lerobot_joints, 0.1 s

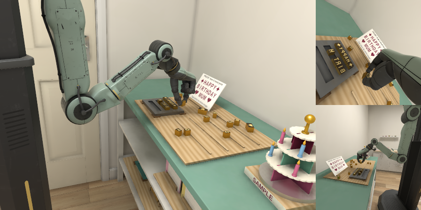R joints 15 -3 129 3 -83 -16, 527 -97 93, 9 -15 -99, 100 0 9, 8, tips 20 37 149, 21 73 150, 9 54 76, -13 52 68. Torso joints 635. Base. Camera -246 -674 452, 68 63 -38, 70 -71 6
{"j1.pos": 15.1, "j2.pos": -3.0, "j3.pos": 129.0, "j4.pos": 3.5, "j5.pos": -83.3, "j6.pos": -16.5, "grip.pos": 7, "thumb_x.pos": 19.7, "thumb_y.pos": 37.3, "thumb_z.pos": 148.6, "index_x.pos": 21.0, "index_y.pos": 73.4, "index_z.pos": 149.8, "middle_x.pos": 8.6, "middle_y.pos": 54.5, "middle_z.pos": 76.0, "ring_x.pos": -13.4, "ring_y.pos": 52.1, "ring_z.pos": 67.6, "t1.pos": 635.1, "forward.pos": 0.0, "left.pos": 0.0, "turn_left.pos": 0.0}

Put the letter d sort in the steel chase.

{"j1.pos": 5.3, "j2.pos": -3.6, "j3.pos": 129.1, "j4.pos": -6.8, "j5.pos": -82.4, "j6.pos": -3.8, "grip.pos": 0, "thumb_x.pos": 20.7, "thumb_y.pos": 47.2, "thumb_z.pos": 145.8, "index_x.pos": 22.3, "index_y.pos": 63.7, "index_z.pos": 147.0, "middle_x.pos": 8.6, "middle_y.pos": 54.6, "middle_z.pos": 76.1, "ring_x.pos": -13.4, "ring_y.pos": 52.1, "ring_z.pos": 67.6, "t1.pos": 635.1, "forward.pos": 0.1, "left.pos": 0.0, "turn_left.pos": 0.0}
